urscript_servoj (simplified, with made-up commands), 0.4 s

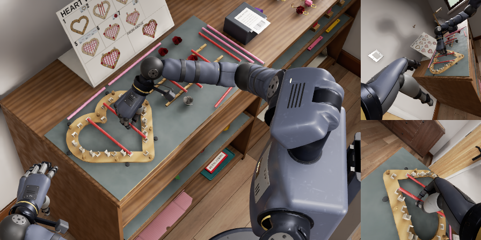R joints 17 43 -14 93 69 -71 -44, 518 -302 44, 2 -1 -100, 59 81 0, 0, tips 16 38 124, 16 55 125, 7 45 62, -10 43 56, -22 42 51. L joints 71 18 -46 45 108 -81 -70, 660 70 247, -3 -40 -91, -5 91 -40, 96, tips 15 12 123, 21 -106 124, 4 -106 125, -13 -107 122, -28 -104 102. Torso joints 710. Camera 296 711 1621, 3 -56 -83, -99 -14 5
right: servoj([0.3018, 0.7455, -0.2448, 1.6235, 1.2108, -1.2436, -0.7648])
right: rq_move(255)
right: set_thumb([0.016, 0.038, 0.124])
right: set_index([0.016, 0.055, 0.125])
right: set_middle([0.007, 0.045, 0.062])
right: set_ring([-0.010, 0.043, 0.056])
right: set_little([-0.022, 0.042, 0.051])
left: servoj([1.2356, 0.3127, -0.8070, 0.7790, 1.8841, -1.4218, -1.2201])
left: rq_move(0)
left: set_thumb([0.015, 0.012, 0.123])
left: set_index([0.021, -0.106, 0.124])
left: set_middle([0.004, -0.106, 0.125])
left: set_ring([-0.013, -0.107, 0.122])
left: set_little([-0.028, -0.104, 0.102])
set_torso([0.710])

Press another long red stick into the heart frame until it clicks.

right: servoj([0.2696, 0.7359, -0.2416, 1.6319, 1.1659, -1.1933, -0.7370])
right: set_thumb([0.020, 0.066, 0.110])
right: set_index([0.022, 0.026, 0.110])
right: set_middle([0.007, 0.045, 0.063])
right: set_little([-0.021, 0.041, 0.051])
left: servoj([1.2359, 0.3124, -0.8070, 0.7782, 1.8840, -1.4219, -1.2206])
